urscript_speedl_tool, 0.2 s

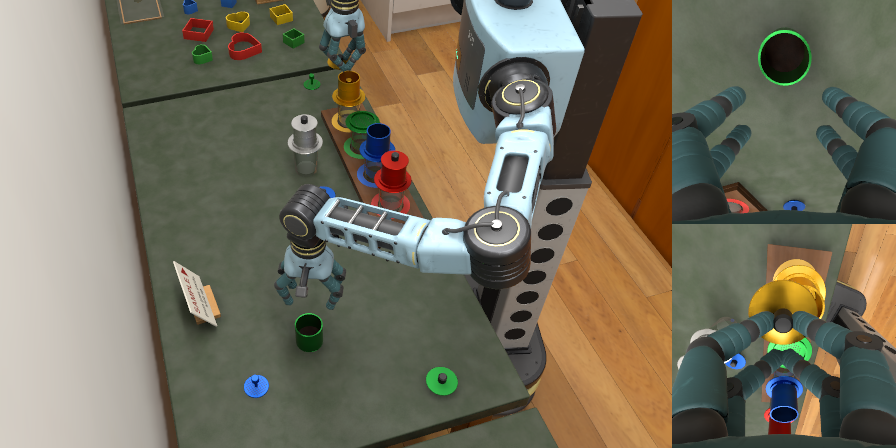R 18 918 1324, -1 100 0, 92 1 40, 10, tips 19 -14 130, 19 13 130, -19 4 131, -19 -7 131. L -45 1024 751, 1 100 1, -99 1 13, 60, tips 19 38 131, 19 -38 131, -19 -38 131, -19 38 131. Base. Camera 1128, 0 74 67, 100 0 0

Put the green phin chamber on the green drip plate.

speedl(in_tool([-0.027, 0.039, 0.030, 0.00, 0.00, 0.00]), a=5) # right
rq_move(255) # right
set_thumb([0.000, 0.000, 0.000]) # right
set_index([0.000, 0.000, 0.000]) # right
set_middle([0.000, 0.000, 0.000]) # right
set_ring([0.000, 0.000, 0.000]) # right
speedl(in_tool([0.085, -0.002, 0.055, -0.03, 0.04, -0.05]), a=5) # left
rq_move(118) # left
set_thumb([0.000, 0.000, 0.000]) # left
set_index([0.000, 0.000, 0.000]) # left
set_middle([0.000, 0.000, 0.000]) # left
set_ring([0.000, 0.000, 0.000]) # left
set_base([0.000, 0.000, 0.00])
